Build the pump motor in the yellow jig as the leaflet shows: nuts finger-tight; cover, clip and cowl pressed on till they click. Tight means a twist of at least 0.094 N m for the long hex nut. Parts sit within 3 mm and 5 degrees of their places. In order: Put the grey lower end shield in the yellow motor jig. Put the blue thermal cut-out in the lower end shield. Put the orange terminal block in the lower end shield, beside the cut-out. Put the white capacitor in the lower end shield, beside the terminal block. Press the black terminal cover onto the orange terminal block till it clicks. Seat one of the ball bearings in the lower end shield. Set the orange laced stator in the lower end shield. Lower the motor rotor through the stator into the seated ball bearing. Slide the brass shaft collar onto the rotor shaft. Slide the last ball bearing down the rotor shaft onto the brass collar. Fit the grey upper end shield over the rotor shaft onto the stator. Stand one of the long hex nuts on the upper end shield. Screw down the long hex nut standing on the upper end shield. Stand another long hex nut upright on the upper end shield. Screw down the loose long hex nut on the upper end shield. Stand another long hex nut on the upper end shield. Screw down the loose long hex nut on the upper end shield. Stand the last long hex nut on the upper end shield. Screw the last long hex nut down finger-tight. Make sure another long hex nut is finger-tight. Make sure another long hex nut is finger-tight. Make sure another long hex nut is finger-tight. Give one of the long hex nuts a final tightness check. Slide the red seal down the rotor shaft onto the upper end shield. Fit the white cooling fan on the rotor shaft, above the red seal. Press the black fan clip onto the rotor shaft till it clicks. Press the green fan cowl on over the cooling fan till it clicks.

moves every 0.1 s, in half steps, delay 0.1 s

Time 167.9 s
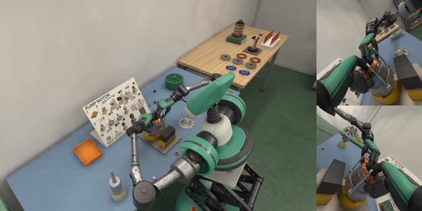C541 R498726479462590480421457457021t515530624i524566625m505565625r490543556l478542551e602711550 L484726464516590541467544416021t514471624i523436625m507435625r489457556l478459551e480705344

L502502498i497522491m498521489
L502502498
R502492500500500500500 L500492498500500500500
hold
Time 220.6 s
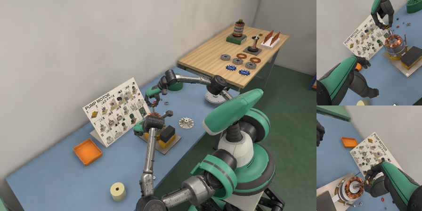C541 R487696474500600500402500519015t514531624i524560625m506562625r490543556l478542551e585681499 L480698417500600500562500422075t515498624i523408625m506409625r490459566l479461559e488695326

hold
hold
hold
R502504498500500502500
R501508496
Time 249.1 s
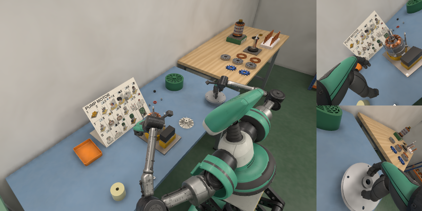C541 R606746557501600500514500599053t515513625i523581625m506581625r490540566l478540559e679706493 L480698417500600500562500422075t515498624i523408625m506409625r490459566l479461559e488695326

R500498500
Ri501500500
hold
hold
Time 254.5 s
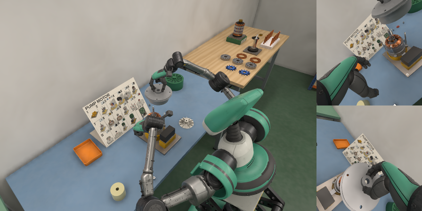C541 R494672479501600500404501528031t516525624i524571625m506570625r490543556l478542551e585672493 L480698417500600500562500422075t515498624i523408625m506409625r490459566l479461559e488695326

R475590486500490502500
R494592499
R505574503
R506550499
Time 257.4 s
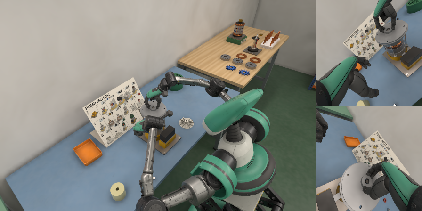C541 R488700474501600498401501517030t516525624i524571625m506569625r490543556l478542551e584686500 L480698417500600500562500422075t515498624i523408625m506409625r490459566l479461559e488695326

R502506498
R502504498
R502504500
R504504499
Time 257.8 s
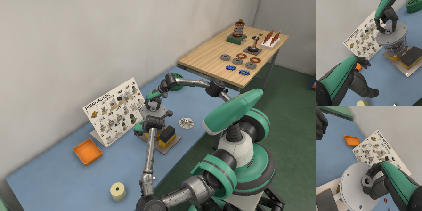C541 R488703474501600498401501516030t516525624i524571625m506569625r490543556l478542551e585688501 L480698417500600500562500422075t515498624i523408625m506409625r490459566l479461559e488695326

R504506499
R502506500
R502506498
R502504498
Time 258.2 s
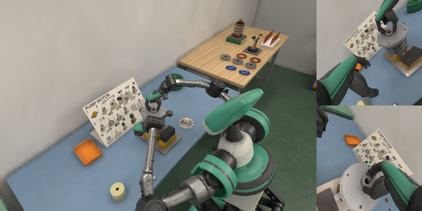C541 R488705474501600498401501516030t516525624i524571625m506569625r490543556l478542551e585689502 L480698417500600500562500422075t515498624i523408625m506409625r490459566l479461559e488695326

R502504498
R502506500
R502506498t504542481
R502504498
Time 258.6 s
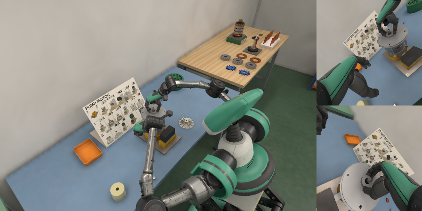C541 R488707474501600498401501517030t516525624i524571625m506569625r490543556l478542551e585690502 L480698417500600500562500422075t515498624i523408625m506409625r490459566l479461559e488695326

R502504498
R502504498
R502508498
R502494500
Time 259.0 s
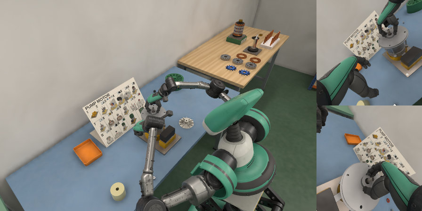C541 R488709474501600498401501517030t515525624i524571625m506570625r490543556l478542551e586691502 L480698417500600500562500422075t515498624i523408625m506409625r490459566l479461559e488695326

hold
hold
R502494498
hold
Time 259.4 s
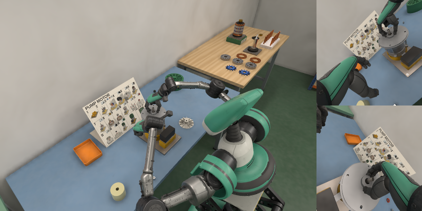C541 R488709474501600498401502517030t515525624i524571625m506570625r490543556l478542551e586691502 L480698417500600500562500422075t515498624i523408625m506409625r490459566l479461559e488695326

hold
R502494498500498500500
R502494500498494502500
R502494500498494502500
R502500500
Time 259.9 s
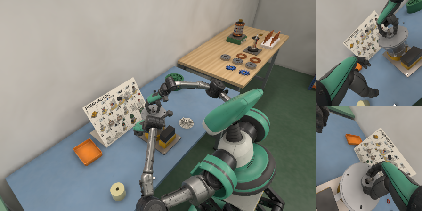C541 R488709474501600498401501514030t515525624i524571625m506570625r490543556l478542551e586691502 L480698417500600500562500422075t515498624i523408625m506409625r490459566l479461559e488695326

R502502500
R502506500
R502506500
R502504500
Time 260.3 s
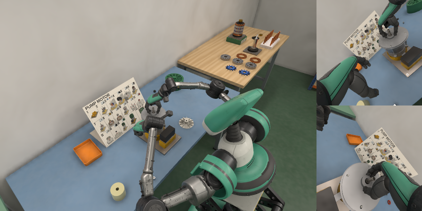C541 R488711474501600498401501513030t515525624i524571625m506570625r490543556l478542551e586692503 L480698417500600500562500422075t515498624i523408625m506409625r490459566l479461559e488695326

R502504500
R502504498
R502504498
R502506498
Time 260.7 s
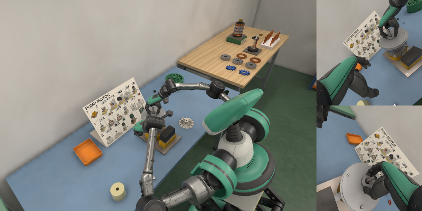C541 R488712474500600498401501514030t515525624i524571625m506570625r490543556l478542551e587693504 L480698417500600500562500422075t515498624i523408625m506409625r490459566l479461559e488695326

R502494498
hold
hold
hold
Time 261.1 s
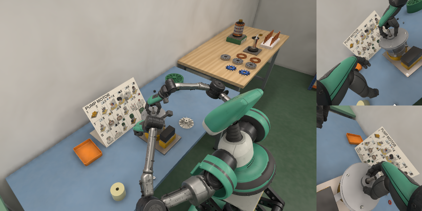C541 R488712474501600498401501514030t515525624i524571625m506570625r490543556l478542551e586693503 L480698417500600500562500422075t515498624i523408625m506409625r490459566l479461559e488695326

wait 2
R502498498t504531489i498482495m499485494
R502496498t501509498i499495499m500495499
Rt500499500i500501500m500501500
R502494498t500499500i500501500m501501500
Rt500499500i500502500m500502500
R502492500t500498500i500502500m500502500
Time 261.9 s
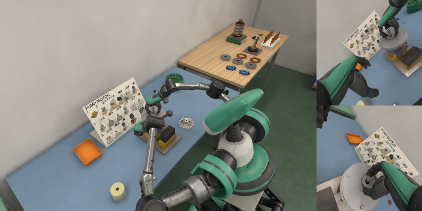C541 R488712474500600498401501514035t514522625i524573626m506572626r490543556l478542551e586693503 L480698417500600500562500422075t515498624i523408625m506409625r490459566l479461559e488695326

R502490500t500493499i500506499m500505499r500499502l500499501
R500486500t500491499i500507499m500508499r500498504l500498503
R500482500t501494500i500505500m500505500r500499503l501498506
R500480500t501498500i500500501m500501500r500499506l501499503
